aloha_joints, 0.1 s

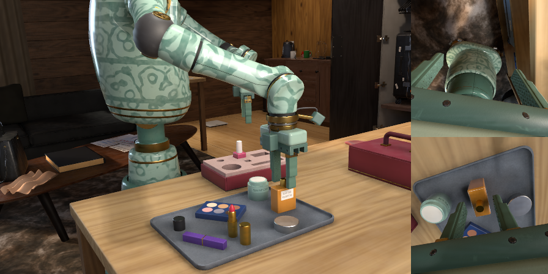R joints 15 72 -33 83 95 -78 0, 361 -546 77, 1 0 -100, 43 -90 1, 43. L joints 58 18 -86 105 90 -112 121, 347 24 114, 0 0 -100, 0 -100 0, 110. Torso joints 370. Base. Camera 185 -1395 394, 1 97 -24, 100 -2 -5
[1.014, 0.309, -1.497, 1.826, 1.572, -1.948, 2.119, 1.00, 0.262, 1.250, -0.569, 1.448, 1.658, -1.356, 0.002, 0.39, 0.370, 0.000, 0.000, 0.000]

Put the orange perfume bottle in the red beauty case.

[1.014, 0.310, -1.497, 1.827, 1.572, -1.948, 2.120, 1.00, 0.266, 1.193, -0.580, 1.388, 1.610, -1.326, -0.032, 0.39, 0.370, 0.000, 0.000, 0.000]
